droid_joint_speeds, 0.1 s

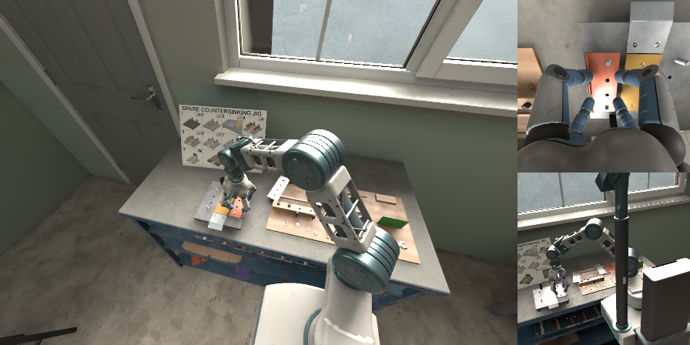R joints 7 -69 36 90 0 53 18, 428 364 54, 0 0 -100, 71 70 0, 57, tips 0 -38 157, 38 0 157, 0 38 158, -38 0 157. Torso joints 577. Base. Camera 17 182 728, 65 16 -74, 24 -97 0

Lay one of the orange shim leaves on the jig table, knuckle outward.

[-0.02, 0.01, 0.05, 0.00, 0.00, -0.05, 0.01, 0.73, 0.000, 0.000, 0.000, 0.000, 0.000, 0.000, 0.000, 0.000, 0.000, 0.000, 0.000, 0.000, 0.000, 0.000, 0.000, 0.00]
